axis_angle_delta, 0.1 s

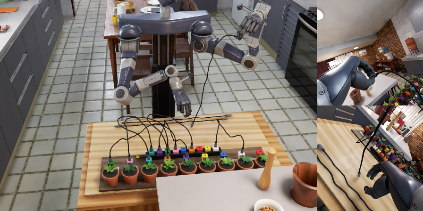R 408 67 98, 4 4 -100, 94 33 5, 27, tips 15 26 124, 23 68 125, 6 67 125, -10 41 66, -21 39 59. L 475 294 557, 50 -56 -67, -66 25 -71, 7, tips 15 -36 124, 24 -57 125, 7 -57 125, -10 -43 56, -22 -42 51. Base. Camera 1816 -194 1125, -82 7 -56, 9 100 -2

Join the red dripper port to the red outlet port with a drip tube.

right position: 1.5 1.3 -1.7; rotation: 0.33 -0.93 0.18 3.8; gripper: 2.7; thumb: 0.0 0.0 0.0; index: 0.0 0.0 0.0; ring: 0.0 0.0 0.0; little: 0.0 0.0 0.0
left position: 0.0 0.0 0.0; gripper: 0.0; thumb: 0.2 -1.6 -0.5; index: -0.1 0.8 -0.3; middle: -0.1 0.8 -0.3; ring: 0.0 0.0 0.0; little: 0.1 0.1 0.1
base: 0.0 0.0 0.0
